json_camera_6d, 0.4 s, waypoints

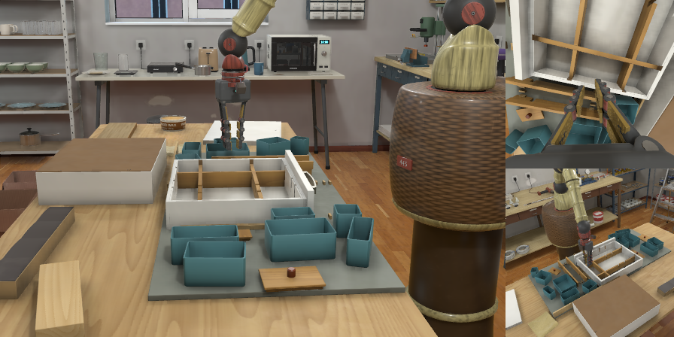R -56 -77 1692, -1 96 27, -94 8 -33, 23. Base. Camera 509, 0 -96 -27
{"arm": {"position": [-0.056, -0.077, 1.692], "rotation": [0.336, 0.252, -0.908, -0.942, 0.085, -0.325], "gripper": 0.023}, "base": [0.000, 0.000, 0.000]}

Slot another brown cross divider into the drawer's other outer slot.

{"arm": {"position": [-0.051, -0.090, 1.723], "rotation": [-0.117, 0.269, -0.956, -0.993, -0.033, 0.112], "gripper": 0.023}, "base": [0.000, 0.000, 0.000]}
